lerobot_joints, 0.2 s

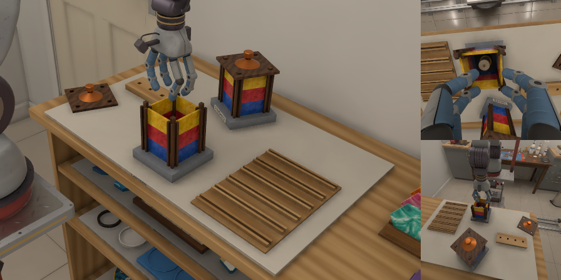R joints -1 23 121 0 37 -86, 663 6 1059, 0 0 -100, 6 100 0, 40, tips 18 -28 146, 18 28 146, -18 28 146, -18 -28 146. Torso joints 534. Camera -44 -733 1624, 62 54 -57, 68 -73 5
{"j1.pos": -0.7, "j2.pos": 22.8, "j3.pos": 120.8, "j4.pos": 0.1, "j5.pos": 36.7, "j6.pos": -85.6, "grip.pos": 32, "thumb_x.pos": 18.4, "thumb_y.pos": -28.3, "thumb_z.pos": 146.5, "index_x.pos": 18.4, "index_y.pos": 27.7, "index_z.pos": 146.5, "middle_x.pos": -18.4, "middle_y.pos": 28.1, "middle_z.pos": 146.2, "ring_x.pos": -18.4, "ring_y.pos": -28.2, "ring_z.pos": 146.4, "t1.pos": 533.5}

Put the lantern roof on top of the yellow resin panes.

{"j1.pos": -7.0, "j2.pos": 24.5, "j3.pos": 119.5, "j4.pos": 0.1, "j5.pos": 36.3, "j6.pos": -76.4, "grip.pos": 32, "thumb_x.pos": 18.4, "thumb_y.pos": -28.5, "thumb_z.pos": 146.4, "index_x.pos": 18.4, "index_y.pos": 27.6, "index_z.pos": 146.4, "middle_x.pos": -18.4, "middle_y.pos": 28.2, "middle_z.pos": 146.2, "ring_x.pos": -18.4, "ring_y.pos": -28.3, "ring_z.pos": 146.4, "t1.pos": 533.5}
